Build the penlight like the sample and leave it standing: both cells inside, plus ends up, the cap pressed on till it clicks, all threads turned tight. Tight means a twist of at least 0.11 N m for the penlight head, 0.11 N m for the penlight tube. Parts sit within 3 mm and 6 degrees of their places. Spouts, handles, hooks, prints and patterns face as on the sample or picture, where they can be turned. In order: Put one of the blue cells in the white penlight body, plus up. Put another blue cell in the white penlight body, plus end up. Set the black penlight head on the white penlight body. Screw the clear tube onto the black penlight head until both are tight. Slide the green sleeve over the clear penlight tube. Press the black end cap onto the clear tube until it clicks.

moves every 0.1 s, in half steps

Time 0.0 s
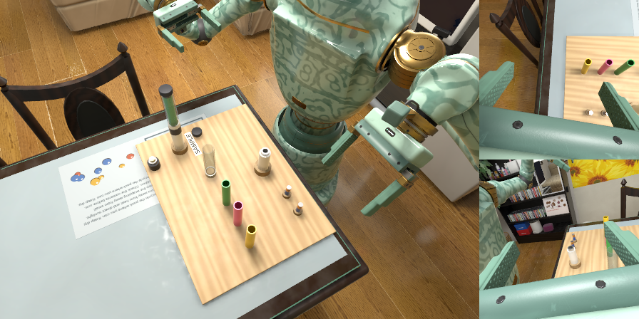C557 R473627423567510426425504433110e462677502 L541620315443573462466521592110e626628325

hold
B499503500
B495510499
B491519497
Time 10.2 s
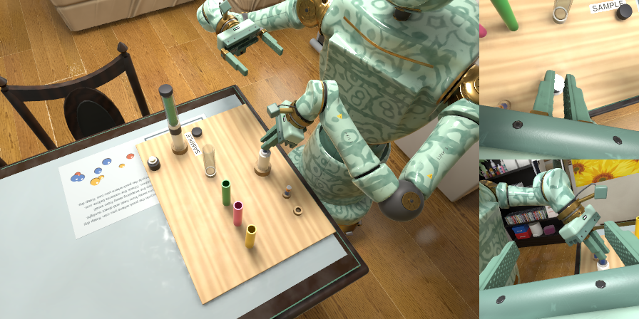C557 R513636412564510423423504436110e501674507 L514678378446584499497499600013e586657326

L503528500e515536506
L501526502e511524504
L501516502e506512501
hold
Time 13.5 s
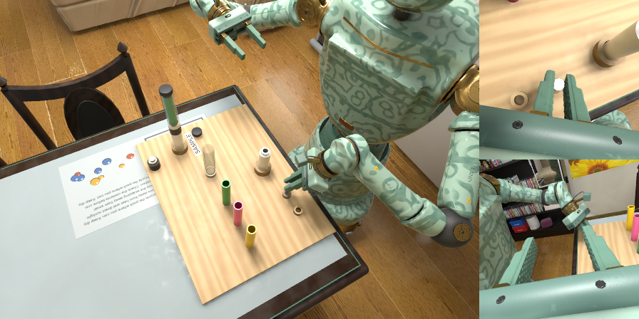C557 R505635424561518423421506439059e503670513 L530695355446584505509500600013e619672316

R425506567514504509500 L460458490500496490497
R412516557516506508500 L452446506500494487497
R405524544516506508500 L455434529501492484506
R402534529514506509500 L472432556499492486500
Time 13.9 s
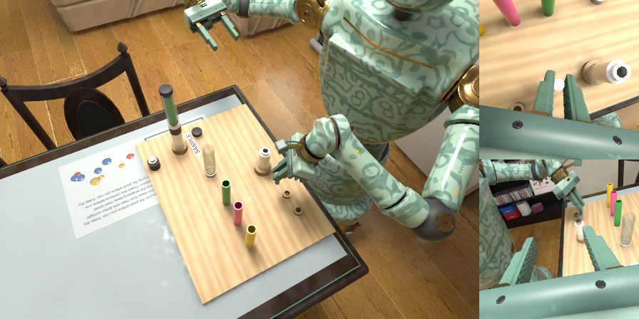C557 R485639435556529423418508443059e502660519 L521682359455589502504499600013e602661316

R401540515514506509500 L488440574499492486500
R407542500514508509500 L500452573499492486500
R411542492513508508500e465436484 L502462566500494487500
R416544489513508508500e466470468 L502474549501496492500
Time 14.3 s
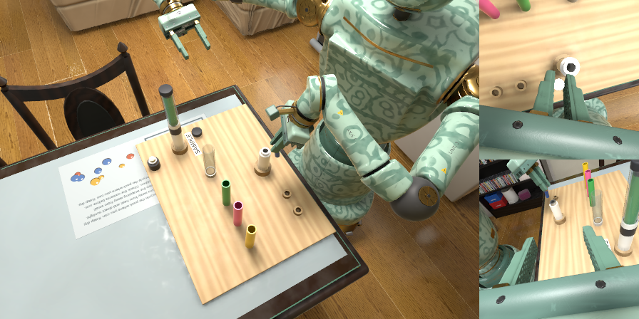C557 R465649434551540424415509448059e495646518 L520673374464593499499500600013e586645321

R421544482512510509500 L497486530501496494500
R424546472512510509500 L496492518
R423550461513510508500
R422556451513510508500 L500498503500500500500
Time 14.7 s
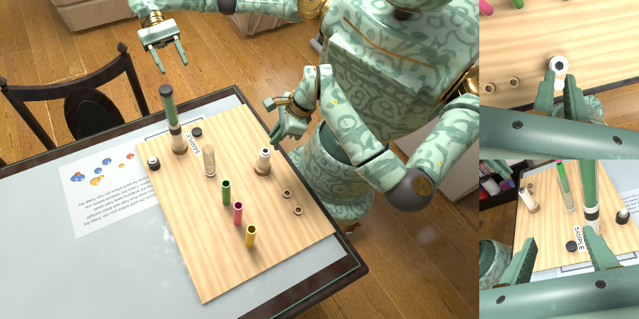C557 R449659428544549425412508454059e487649506 L520671378466594499497500600013e582641324

R425558441513510510500
R430558435513510510500
R440556428514510509500
R449554420514512509500
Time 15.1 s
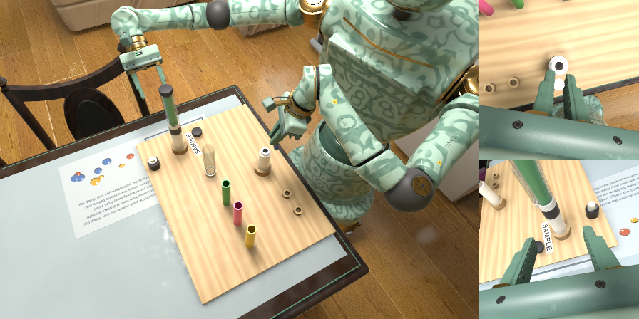C557 R434672413536559428408507460059e480650486 L519671378466594499497500600013e582641324

R459552413513512510500
R470550407514512512500
R483544402514512512500
R496538402511512512500
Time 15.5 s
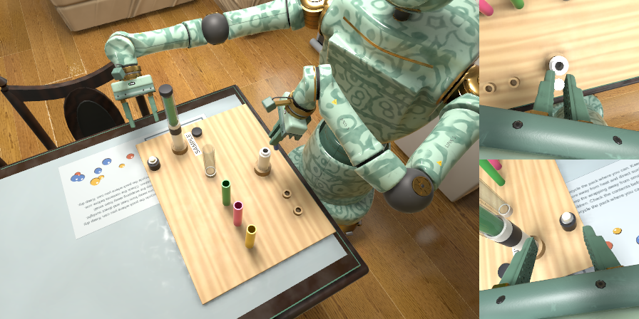C557 R429682393526568431405504468059e478650468 L519671378466594499497500600013e582641324

R508532408510510510500
R514522422509510508500
R515512444506508508500
R512504466
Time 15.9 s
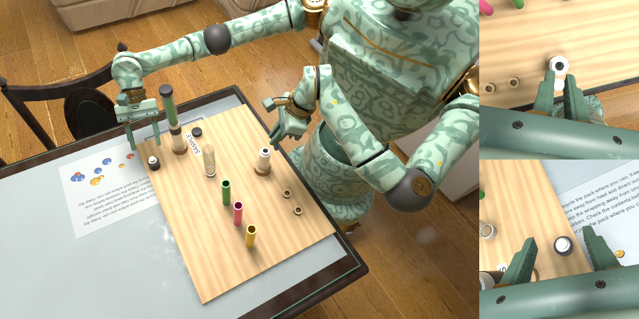C557 R432686378518573434403500474059e480653459 L520671377466594499497500600013e582641324

R505500486
hold
hold
R503498500
hold
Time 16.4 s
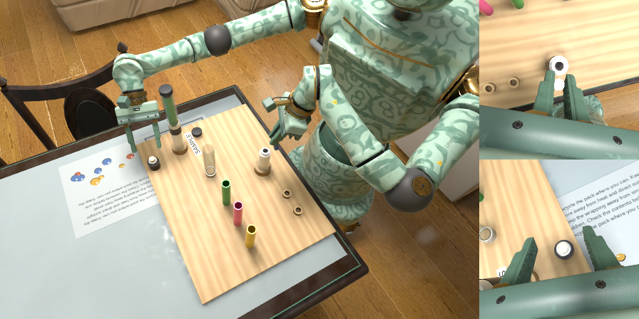C557 R432686377517573434403500474059e480653458 L519671378466594499497500600013e582641324

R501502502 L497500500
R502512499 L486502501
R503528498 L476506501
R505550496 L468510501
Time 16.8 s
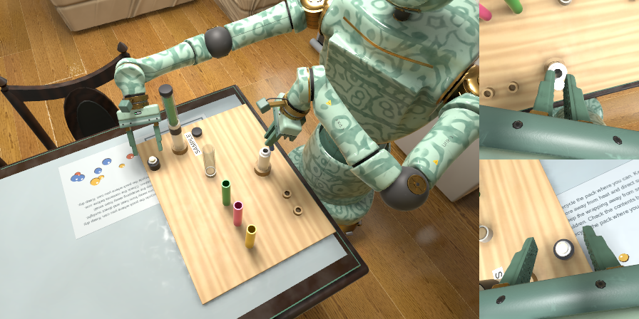C557 R433691376517573434403500474059e480655458 L516673377466594499497500600013e581642325

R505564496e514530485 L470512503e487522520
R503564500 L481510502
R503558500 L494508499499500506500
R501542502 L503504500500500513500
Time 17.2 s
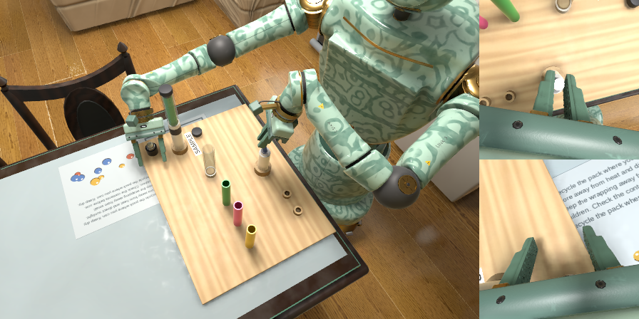C557 R433705376518573434403500474059e483660454 L512675378463593499497500600013e579646328

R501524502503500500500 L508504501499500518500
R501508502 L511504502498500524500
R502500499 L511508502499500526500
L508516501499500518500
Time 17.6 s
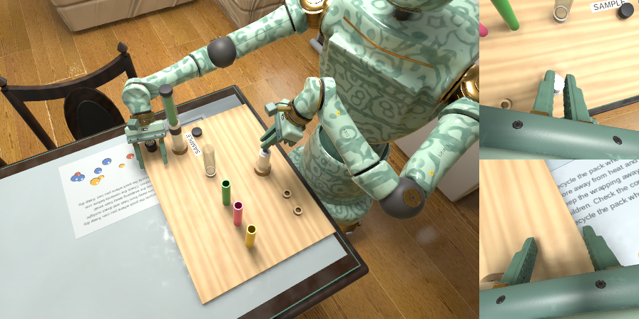C557 R433707376518573434403500474059e483660453 L514677378448585498497500600013e585653325

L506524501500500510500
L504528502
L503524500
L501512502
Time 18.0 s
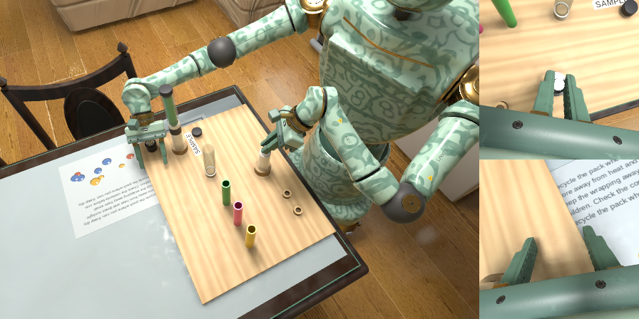C557 R433707376518573434403500474059e483660453 L514682378446584498497500600013e588659325

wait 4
R501498502
hold
hold
R503484500
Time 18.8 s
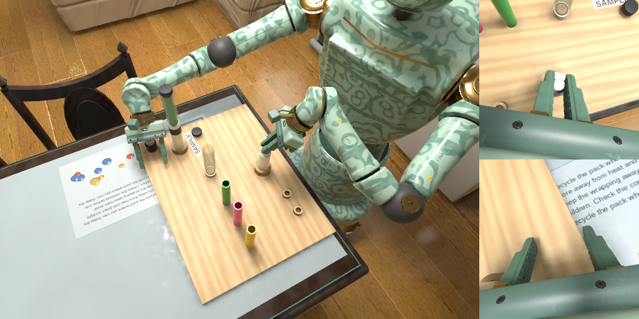C557 R433707376518573434403500474059e483660453 L514682378446584498497500600013e588659325

R501468502
R497446510
R495426519
R492424536
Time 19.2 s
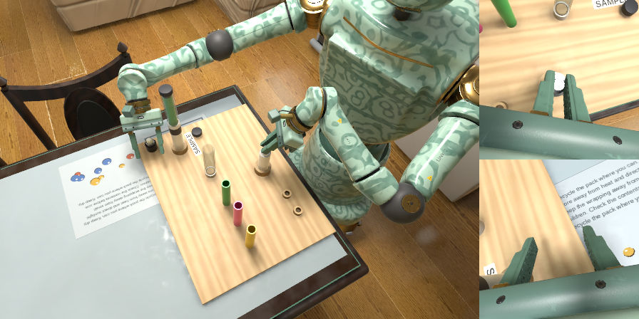C557 R432694379517574434403500474059e481657458 L514682378446584498497500600013e588659325

R489436548
R491454542
R495474526
R500488513
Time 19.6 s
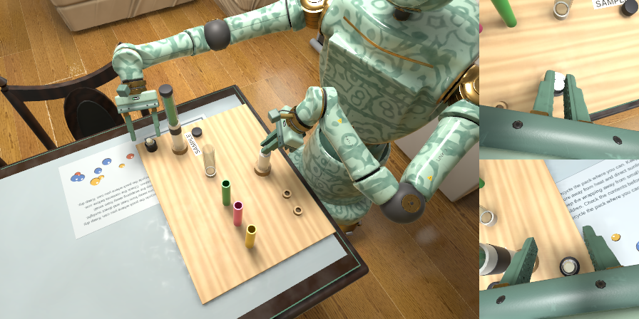C557 R430686387517574435403500474059e479654465 L514682378446584498497500600013e588659325

R501496504
hold
hold
R500496503500504500500
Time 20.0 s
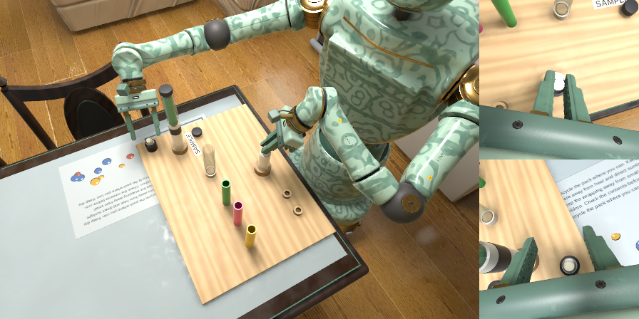C557 R430685387517573434403500475059e479654466 L514682378446584498497500600013e588659325

R499496508501506502500
R496510518504510502500
R493524523506514501500
R493530523506516501500
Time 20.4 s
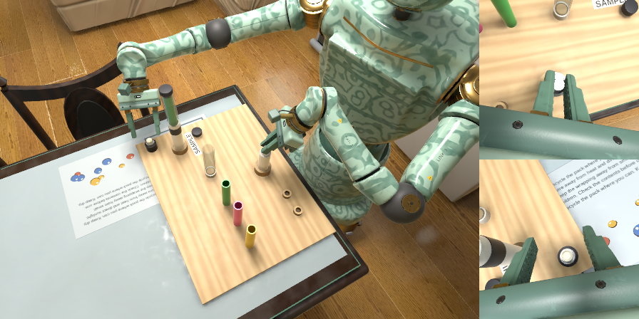C557 R429689391511576436401500483059e480656470 L514682378446584498497500600013e588659325

R493530520506516501500e510526520
R495524514504514502500
R498516504503508500500
R500506503
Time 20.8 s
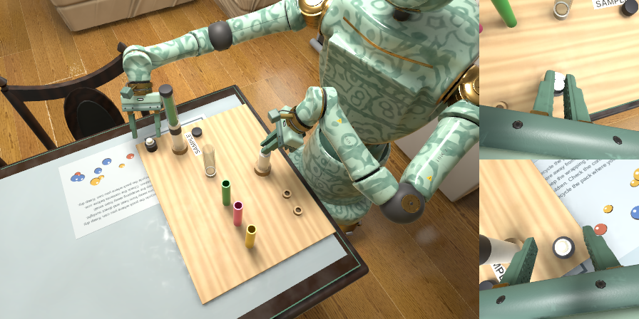C557 R428694393505578437400500492059e481660473 L514682378446584498497500600013e588659325

hold
hold
hold
R500496513
R499496531
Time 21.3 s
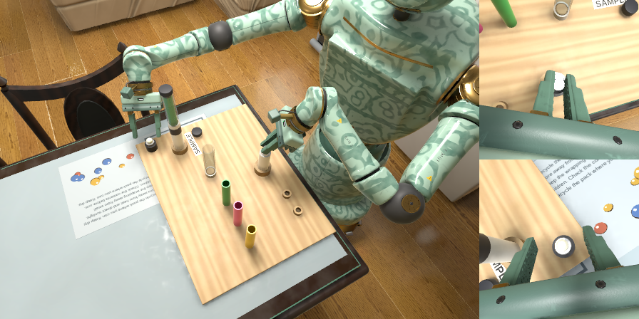C557 R428694394505578437400500492059e481660474 L514682378446584498497500600013e588659325

R495494556
R492492579
R493492596
R493492603
